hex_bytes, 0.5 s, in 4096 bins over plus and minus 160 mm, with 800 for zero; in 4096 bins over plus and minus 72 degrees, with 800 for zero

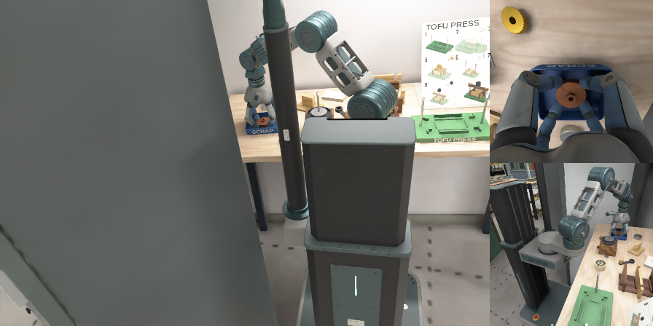R -74 864 1337, 0 100 0, -61 0 79, 49, tips 0 -34 156, 33 0 157, 0 34 157, -35 0 157. Base. Camera 891, -10 62 78, 99 17 0

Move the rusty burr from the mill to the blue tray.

80D7FC83F800800800C7880075F84091580087D80091B87E6F980086F800800800
